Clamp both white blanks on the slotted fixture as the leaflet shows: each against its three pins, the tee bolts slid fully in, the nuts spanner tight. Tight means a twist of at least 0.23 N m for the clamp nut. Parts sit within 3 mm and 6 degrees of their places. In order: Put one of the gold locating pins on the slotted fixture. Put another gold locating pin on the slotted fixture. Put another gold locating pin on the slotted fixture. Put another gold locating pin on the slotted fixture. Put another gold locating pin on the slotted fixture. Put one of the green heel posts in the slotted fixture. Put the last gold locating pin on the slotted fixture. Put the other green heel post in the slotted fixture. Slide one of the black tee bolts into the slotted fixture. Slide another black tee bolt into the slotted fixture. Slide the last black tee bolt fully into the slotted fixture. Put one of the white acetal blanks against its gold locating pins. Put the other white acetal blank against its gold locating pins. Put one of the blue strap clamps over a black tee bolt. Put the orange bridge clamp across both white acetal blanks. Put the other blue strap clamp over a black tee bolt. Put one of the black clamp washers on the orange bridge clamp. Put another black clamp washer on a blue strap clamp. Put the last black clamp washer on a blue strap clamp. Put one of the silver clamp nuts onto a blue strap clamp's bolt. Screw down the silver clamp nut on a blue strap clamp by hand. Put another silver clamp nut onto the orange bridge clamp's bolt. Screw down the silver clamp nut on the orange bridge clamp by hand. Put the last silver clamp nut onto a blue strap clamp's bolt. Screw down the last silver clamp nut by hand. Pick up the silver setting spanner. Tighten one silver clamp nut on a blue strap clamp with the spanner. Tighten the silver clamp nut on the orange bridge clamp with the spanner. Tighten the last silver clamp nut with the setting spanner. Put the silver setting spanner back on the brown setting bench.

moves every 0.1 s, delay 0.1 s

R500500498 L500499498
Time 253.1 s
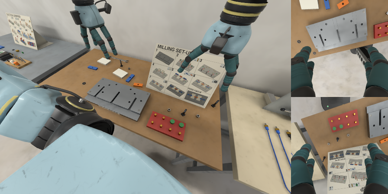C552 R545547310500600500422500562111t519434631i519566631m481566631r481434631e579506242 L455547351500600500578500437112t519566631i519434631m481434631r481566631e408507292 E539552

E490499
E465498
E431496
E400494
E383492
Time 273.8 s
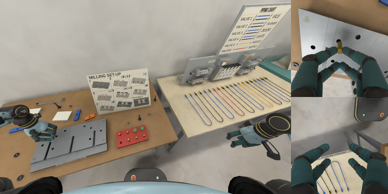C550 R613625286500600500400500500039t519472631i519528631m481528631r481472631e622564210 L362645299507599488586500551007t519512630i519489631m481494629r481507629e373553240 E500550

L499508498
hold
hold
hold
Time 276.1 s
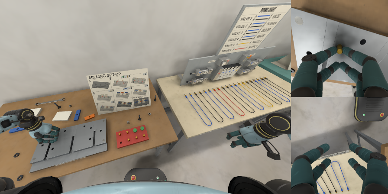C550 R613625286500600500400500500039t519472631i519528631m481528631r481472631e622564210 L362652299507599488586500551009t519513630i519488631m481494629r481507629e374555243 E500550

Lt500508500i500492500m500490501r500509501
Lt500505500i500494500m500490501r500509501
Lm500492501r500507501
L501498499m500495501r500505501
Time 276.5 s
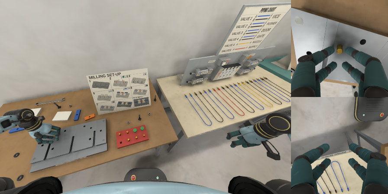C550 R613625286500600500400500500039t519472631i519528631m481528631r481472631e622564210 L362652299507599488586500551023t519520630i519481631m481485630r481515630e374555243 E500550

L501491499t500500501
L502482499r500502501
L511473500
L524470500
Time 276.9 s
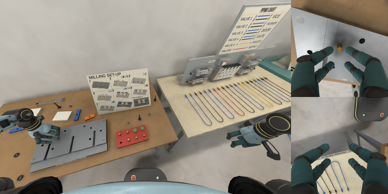C550 R613625286500600500400500500039t519472631i519528631m481528631r481472631e622564210 L362650298507599488586500551024t519520631i519480631m481481631r481519631e373555242 E500550

L544475501
L560483502
L574491503
L582496503
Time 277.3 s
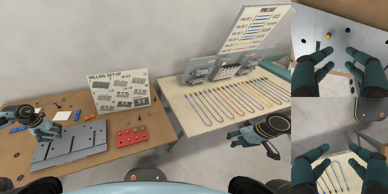C550 R613625286500600500400500500039t519472631i519528631m481528631r481472631e622564210 L370643299507599489586500551024t519520631i519480631m481481631r481520631e373551238 E500550

L586498502
L588499502
L588499502
L588499503
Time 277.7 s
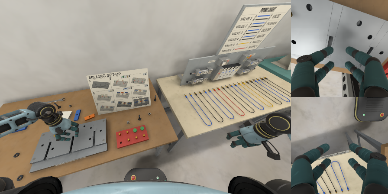C550 R613625286500600500400500500039t519472631i519528631m481528631r481472631e622564210 L398641300506599488586501551024t519520631i519480631m481481631r481520631e373553241 E500550

L588500502
L587500502e515529545
L587500502
L585500503
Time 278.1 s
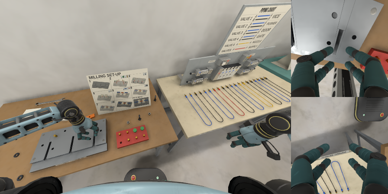C550 R613625286500600500400500500039t519472631i519528631m481528631r481472631e622564210 L425641301507599488586500551024t519520631i519480631m481481631r481520631e376561252 E500550

R500500499 L579502502
L570504501
L556510500
L542515500
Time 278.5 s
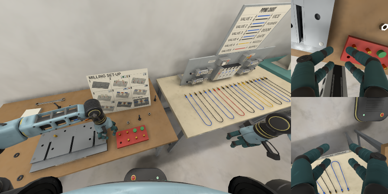C550 R613626286500600500400500500039t519472631i519528631m481528631r481472631e622564210 L450642302506599488586501551024t519520631i519480631m481481631r481520631e384571268 E500550

L525516500
L512515499
hold
hold
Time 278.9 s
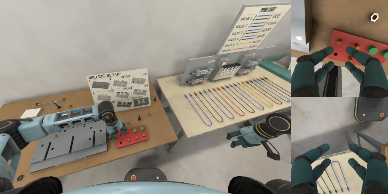C550 R613626286500600500400500500039t519472631i519528631m481528631r481472631e622564210 L461647302507599488586500551024t519520631i519480631m481481631r481520631e391577274 E500550

L499502499
hold
hold
hold
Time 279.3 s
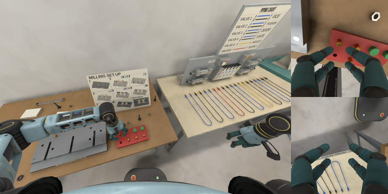C550 R613626286500600500400500500039t519472631i519528631m481528631r481472631e622564210 L461648302507599488586500551024t519520631i519480631m481481631r481520631e391578274 E500550

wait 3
L498499499
hold
hold
L499500499
hold
hold
L500508499
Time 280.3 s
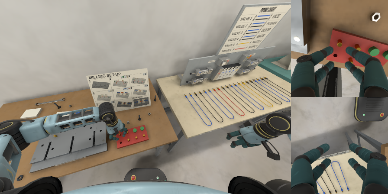C550 R613626286500600500400500500039t519472631i519528631m481528631r481472631e622564210 L461648302507599488586500551024t519520631i519480631m481481631r481520631e391578274 E500550

L501516499
L501521499
L500521499
L500515499
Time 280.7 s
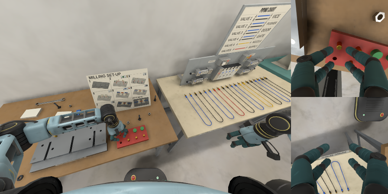C550 R613626286500600500400500500039t519472631i519528631m481528631r481472631e622564210 L461652302507599488586500551024t519520631i519480631m481481631r481520631e392579274 E500550

hold
hold
hold
hold
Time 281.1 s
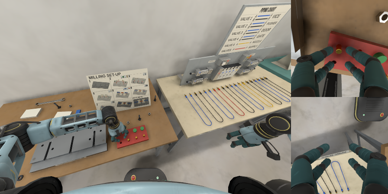C550 R613626286500600500400500500039t519472631i519528631m481528631r481472631e622564210 L462656302507599488586500551024t519520631i519480631m481481631r481520631e393581274 E500550

Lt500494500i500505500m500504500r500495500
Li500510500
Lt500494500i500504500m500504500r500495500
Lt500495500i500505500m500504500r500495500
Li500503500m500504500r500495500
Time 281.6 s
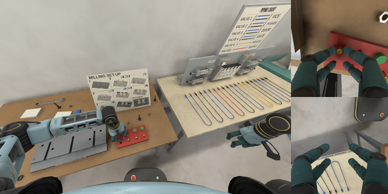C550 R613626286500600500400500500039t519472631i519528631m481528631r481472631e622564210 L461656302507599488586500551012t519514631i519486631m481484631r481516631e392581274 E500550

Lm500504500
Lt500497499i500503499m500501500r500498499
Lt500494497i500508497m500505498r500494497
L499499499t500491496i500513494m500509495r500490495
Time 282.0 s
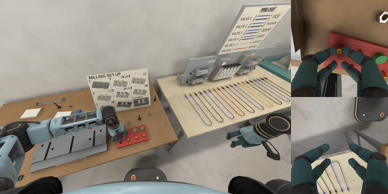C550 R613626286500600500400500500039t519472631i519528631m481528631r481472631e622564210 L461655302507599488586500551009t519512632i519487631m481488631r481511631e392581274 E500550

L499495499m500509496
L499489499i500513494r500494497
L499483499
L498477498
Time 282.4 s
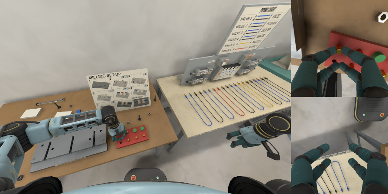C550 R613626286500600500400500500039t519472631i519528631m481528631r481472631e622564210 L461654302507599488586500551007t519511631i519488631m481493628r481506628e392580274 E500550

L489473497
L478471495
L461476491
L448483487
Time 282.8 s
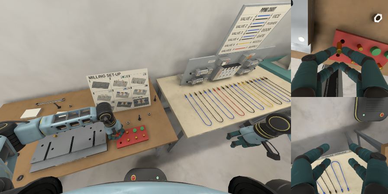C550 R613626286500600500400500500039t519472631i519528631m481528631r481472631e622564210 L459647301507599488586500551007t519511631i519488631m481493628r481506628e389577272 E500550

L437490485
L432495483
L430498483
L430499483
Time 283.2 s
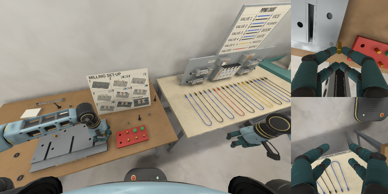C550 R613625286500600500400500500039t519472631i519528631m481528631r481472631e622564210 L439643297508599488586499551007t519511631i519488631m481493628r481506628e379567259 E500550

L429499483
L429499483
L429499483
L429500483
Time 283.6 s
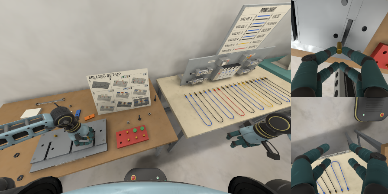C550 R613625286500600500400500500039t519472631i519528631m481528631r481472631e622564210 L420642293508599488586499551007t519511631i519488631m481493628r481506628e374556244 E500550

L429500483e499476466
L429499483
L430499483500500501500
L432499483
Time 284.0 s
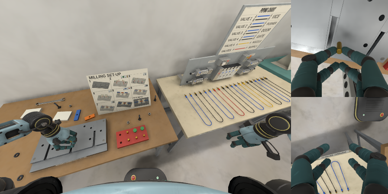C550 R613625286500600500400500500039t519472631i519528631m481528631r481472631e622564210 L396643288508599488586499551007t519511631i519488631m481493628r481506628e373547233 E500550

L436499484
L441500486
L449501487
L458503490
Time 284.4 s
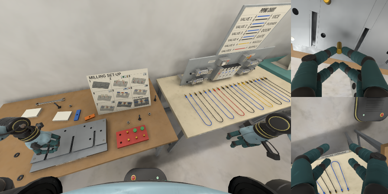C549 R613625286500600500400500500039t519472631i519528631m481528631r481472631e622564210 L378643284508599488586499551007t519511631i519488631m481493628r481506628e374544228 E500550

L473507493
L486511496
L495510498
hold
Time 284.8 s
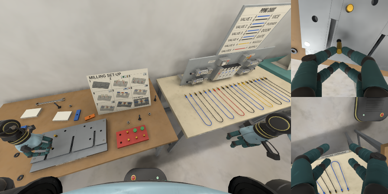C549 R613625286500600500400500500039t519472631i519528631m481528631r481472631e622564210 L367644281507599488586500551007t519511631i519488631m481493628r481506628e374544228 E500550

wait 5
L501500500
hold
hold
hold
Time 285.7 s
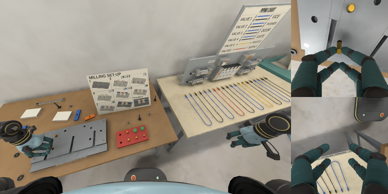C550 R613625286500600500400500500039t519472631i519528631m481528631r481472631e622564210 L367646281507599488586500551007t519511631i519488631m481493628r481506628e374544229 E500550

L501501500
L501503500
hold
L500502499
hold
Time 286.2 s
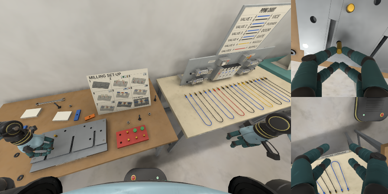C549 R613625286500600500400500500039t519472631i519528631m481528631r481472631e622564210 L367647281507599488586500551007t519511631i519488631m481493628r481506628e374545229 E500550

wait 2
L500500499
L500502499
L500504499
L500506499
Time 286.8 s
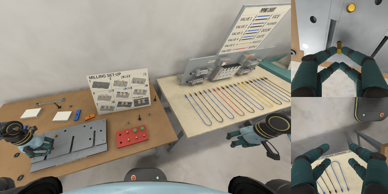C550 R613625286500600500400500500039t519472631i519528631m481528631r481472631e622564210 L367647281507599488586500551007t519511631i519488631m481493628r481506628e374545229 E500550

L500508499
L500511499
L501510500
L501508500
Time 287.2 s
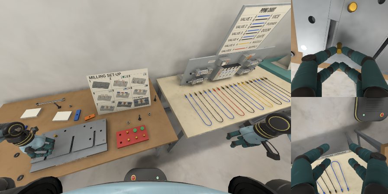C550 R613625286500600500400500500039t519472631i519528631m481528631r481472631e622564210 L367650281507599488586500551007t519511631i519488631m481493628r481506628e373546230 E500550

hold
L500502499
hold
hold
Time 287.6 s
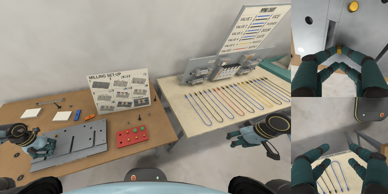C550 R613625286500600500400500500039t519472631i519528631m481528631r481472631e622564210 L367652281507599488586500551007t519511631i519488631m481493628r481506628e373547231 E500550

hold
Lt500496499i500507497m500502499r500498499
Lt500499500i500499500m500499500r500499500
Lt500502500i500498500m500498500r500502500
Lt500504500i500496500m500496500r500504500
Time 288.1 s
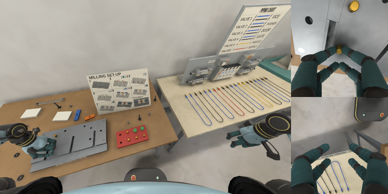C550 R613625286500600500400500500039t519472631i519528631m481528631r481472631e622564210 L367652281507599488586500551009t519511631i519486631m481492628r481506628e373547231 E500550

Lt500508500i500493500m500493501r500509501
Lt500508500m500492502r500510502
Lt500505500i500497500m500493502r500509502
Li500499500m500495502r500506502
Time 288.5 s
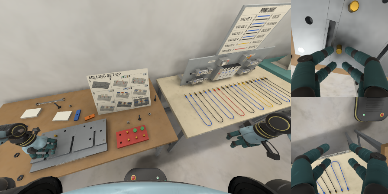C550 R613625286500600500400500500039t519472631i519528631m481528631r481472631e622564210 L367652281507599488586500551023t519519631i519480631m481485630r481514629e373547231 E500550

L500495500m500496501r500504501
L501487499
L507477500
L520471501
